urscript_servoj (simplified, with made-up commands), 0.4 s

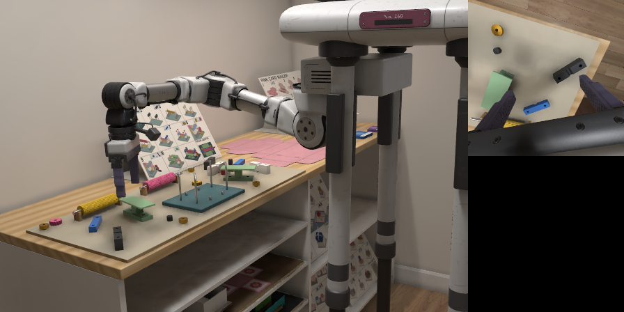R joints 11 101 -84 104 -77 94 -115, 605 324 1003, -1 -1 -100, -47 88 0, 104. Torso joints 642. Base. Camera -369 1233 1381, 56 -79 -23, -82 -57 -4
servoj([0.1981, 1.7688, -1.4591, 1.8074, -1.3460, 1.6375, -2.0017])
rq_move(14)
set_torso([0.642])
set_base([0.000, 0.000, 0.0000])

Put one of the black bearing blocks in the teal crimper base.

servoj([0.0526, 1.6817, -1.5507, 1.7272, -1.4551, 1.5781, -2.3029])
